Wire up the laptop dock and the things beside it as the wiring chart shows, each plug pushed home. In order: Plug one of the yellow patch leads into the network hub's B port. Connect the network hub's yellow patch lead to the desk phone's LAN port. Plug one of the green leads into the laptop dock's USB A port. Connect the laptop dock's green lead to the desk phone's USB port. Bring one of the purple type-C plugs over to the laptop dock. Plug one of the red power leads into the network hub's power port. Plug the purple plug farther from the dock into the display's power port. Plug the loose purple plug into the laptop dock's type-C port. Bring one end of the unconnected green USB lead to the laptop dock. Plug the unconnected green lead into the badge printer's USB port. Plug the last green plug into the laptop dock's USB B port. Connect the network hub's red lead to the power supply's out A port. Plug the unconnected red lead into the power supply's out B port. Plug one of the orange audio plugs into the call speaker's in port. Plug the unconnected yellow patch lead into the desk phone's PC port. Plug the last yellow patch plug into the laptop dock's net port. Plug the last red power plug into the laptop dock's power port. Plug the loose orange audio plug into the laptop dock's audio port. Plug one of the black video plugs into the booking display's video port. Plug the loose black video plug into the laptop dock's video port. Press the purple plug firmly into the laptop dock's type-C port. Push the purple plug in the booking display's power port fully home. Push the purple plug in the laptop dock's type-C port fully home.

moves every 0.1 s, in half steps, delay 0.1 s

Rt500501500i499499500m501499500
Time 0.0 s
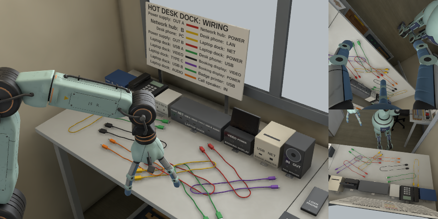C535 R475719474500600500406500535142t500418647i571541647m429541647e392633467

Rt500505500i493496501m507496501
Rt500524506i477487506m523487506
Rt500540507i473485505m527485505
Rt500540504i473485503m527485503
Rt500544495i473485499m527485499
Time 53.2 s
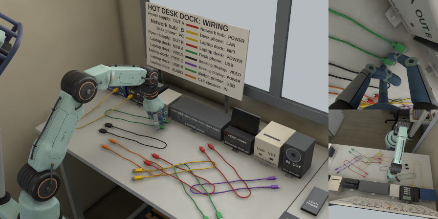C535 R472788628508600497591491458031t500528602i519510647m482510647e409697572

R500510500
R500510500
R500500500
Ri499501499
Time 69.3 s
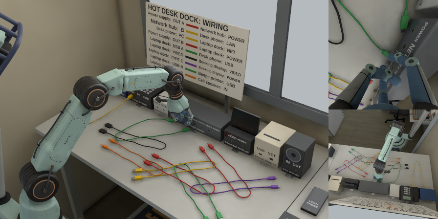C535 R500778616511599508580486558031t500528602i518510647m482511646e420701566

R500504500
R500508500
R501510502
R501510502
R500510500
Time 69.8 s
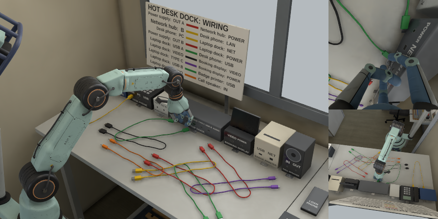C535 R500779616511599508580486558031t500528602i518510647m482511646e420702566

R500510500
R503510501
R503510501
R500510500
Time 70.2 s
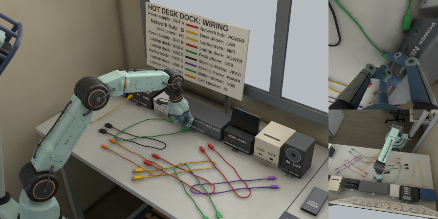C535 R500782616511599508580486558031t500529602i518510647m482511646e421702567

R500510500
R501510502
R501512502500502500500
R500512500
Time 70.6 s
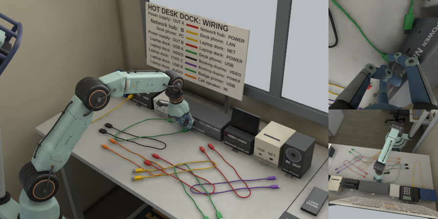C535 R500784616511599508580486558031t500528602i518510647m482511646e421703567

R500510500
R500510500
R500512500
R500512500
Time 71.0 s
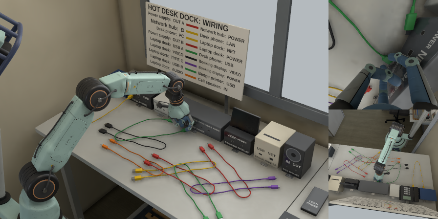C535 R500786616511599508581486557031t500529602i518510647m482511646e422703567

R500510500
R500510500
R500510500
R500510500
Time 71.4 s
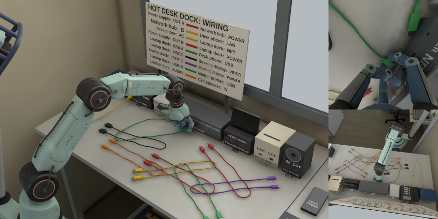C535 R501789616511599508581486557031t500528602i518510647m482511646e422704568

R500500500
Ri501500500
Ri501500500
hold
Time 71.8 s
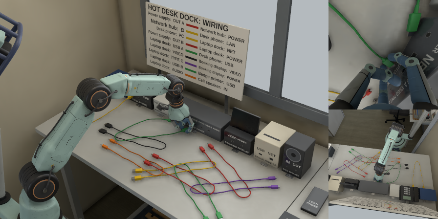C535 R501789617511599508581486557031t500529602i518510647m482511646e422704568

hold
Ri501500501
hold
R500498500
hold
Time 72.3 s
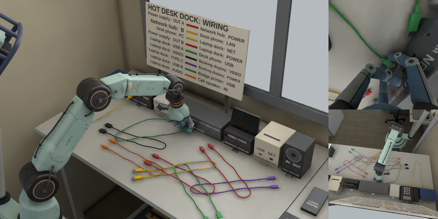C535 R500789617511599508581486557031t500529602i518511647m482511646e422704568

hold
Ri499500499
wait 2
Ri492495500m508495500
hold
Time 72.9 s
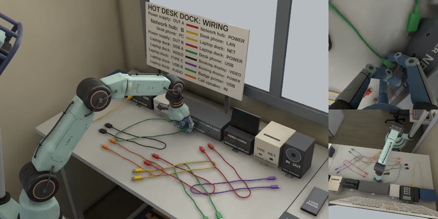C535 R500789617511599508581486557031t500528602i518510646m482511646e422704568

Rm507496500
Ri490496498m510496498
Ri487495496m514495496
Ri483494494m518494494
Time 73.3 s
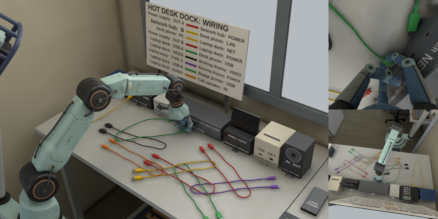C535 R501789617511599508581486557025t500528602i515507648m485507648e422704568

Ri480494491m521494492
Ri477495489m524494489
Ri476497487m525495486
hold
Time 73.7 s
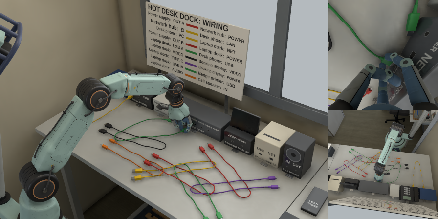C535 R501788617512599508581486557022t500529602i514504649m487505649e422704568

hold
hold
R497490495
R492474491
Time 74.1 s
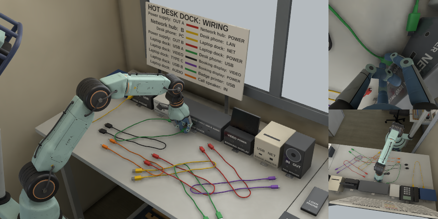C535 R501788617511599508581486557022t500528602i514504648m487505648e422704568

R488452484500496500500
R487436478500490500500
R494428469500480500500
R505436465500472500500
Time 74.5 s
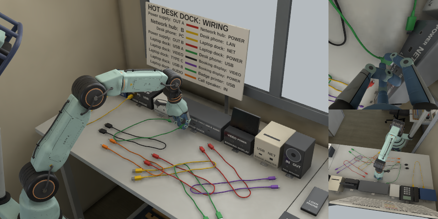C535 R498779613511599508579486560022t500528602i514503648m487505648e418699565

R525468472501474502500
R543498482499480503500
R537512497498490501500
R520512507
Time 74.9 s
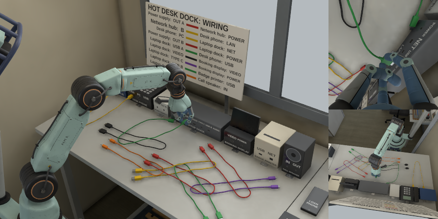C535 R503771607509599511566486573022t500528602i514503648m487505648e421699562

hold
hold
hold
R500500500
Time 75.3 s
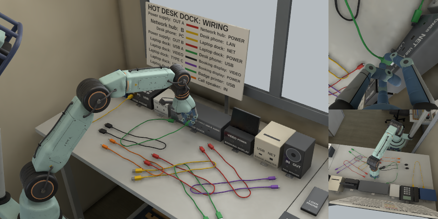C535 R505772608509599510566486574022t500529602i514503648m487505648e423702563

hold
hold
R495506507
R487512514
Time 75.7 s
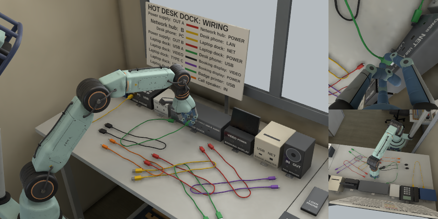C535 R505773608509599510566486574022t500528602i514503648m487505648e423701563

R481518523497498499500
R477522527496498498500
R480526530496498498500
R487526529496498498500
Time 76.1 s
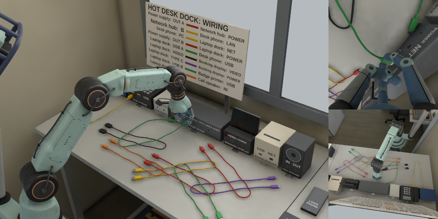C535 R501777613510599509565487575022t500529602i514503648m487505648e421701565

R494522522
R501514513
hold
hold
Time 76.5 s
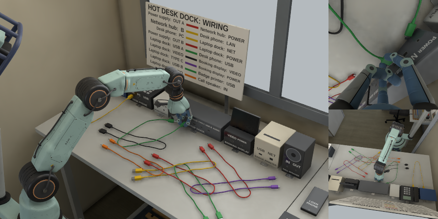C535 R500781618511599507564488576022t500528602i514503648m487505648e421703568

R500500500
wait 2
R501500502502498499500
R504500502503498498500
R504500502
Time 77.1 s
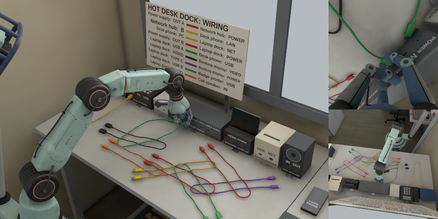C535 R501781618511599508563487576022t500529602i514503648m487505648e421703568

R503500505
R504500507
R505500504
R500500500
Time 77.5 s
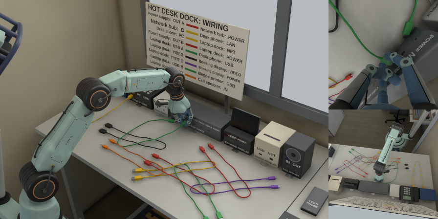C535 R501781619511599509563486576021t500528602i514502647m487505648e422704568

hold
hold
R500502500
hold
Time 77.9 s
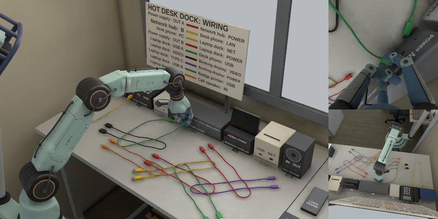C535 R501781619511599509563486576021t500529602i514502647m487505648e422704568

hold
R501500502502500499500
R501500502503500498500
R502502503505500497500
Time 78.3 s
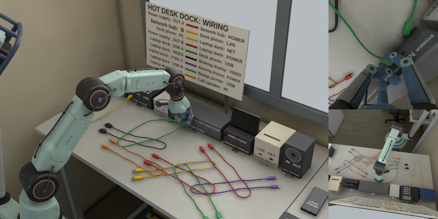C535 R501781619512599510563485576021t500528602i514502647m487504648e422703568

R505502504
R506500503503494498500
R506500503502486496500
R505500501504484495500
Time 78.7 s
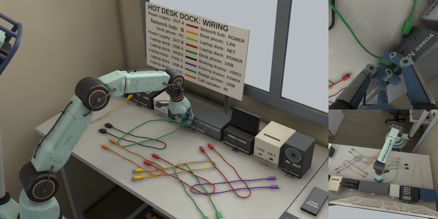C535 R502781619513598513560482577021t500529602i514501647m487503648e421703567

R506500503505486497500
R505500504503496498500
R501502506503508498500
R499502505505516497500
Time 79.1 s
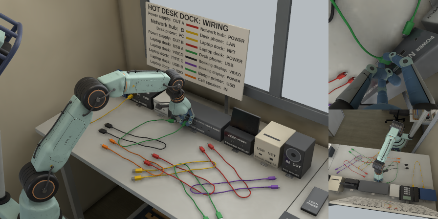C535 R503781619514598516556478580021t500528602i514499646m487502647e421702566

R499502505504516495500
R500500507502516496500
R500500507502516499500
R500500507500516500500
